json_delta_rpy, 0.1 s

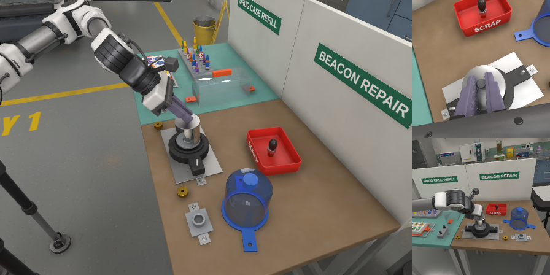R 697 -235 909, 59 -30 -75, -45 -89 0, 13. Camera 481 -725 1322, 36 64 -68, 88 -48 1

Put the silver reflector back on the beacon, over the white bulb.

{"arm": {"position": {"x": 0.1, "y": -0.1, "z": -5.1}, "grip": 0.07}}
